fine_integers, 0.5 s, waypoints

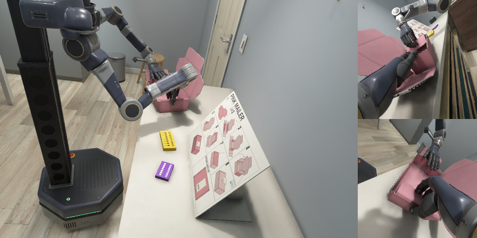R 491 -120 67, 0 3 -100, -4 100 3, 44, tips 15 15 125, 21 73 125, 4 76 126, -13 69 122, -28 72 109. L 477 133 19, 9 -41 -91, -19 88 -42, 30, tips 55 -104 75, 27 -143 97, 4 -154 102, -18 -145 97, -40 -124 84. Base. Camera 118 -1091 660, 34 75 -56, 94 -32 15
49124,-12037,6682,-631,31404,401,4445,1494,1498,12466,2097,7297,12497,377,7590,12566,-1274,6933,12191,-2783,7152,10941,47692,13325,1910,-3276,30020,-6671,3011,5500,-10354,7512,2671,-14344,9689,388,-15384,10169,-1794,-14515,9718,-3999,-12365,8419,0,0,0

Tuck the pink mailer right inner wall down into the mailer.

49139,-12303,6625,-601,31428,248,3977,1516,1884,12450,2098,7407,12500,389,7462,12474,-1268,6978,12166,-2774,7202,10940,47564,12663,2418,-3231,30676,-4281,3088,5600,-10364,7500,2643,-14320,9688,394,-15288,10142,-1812,-14444,9777,-4000,-12384,8360,6,9,0
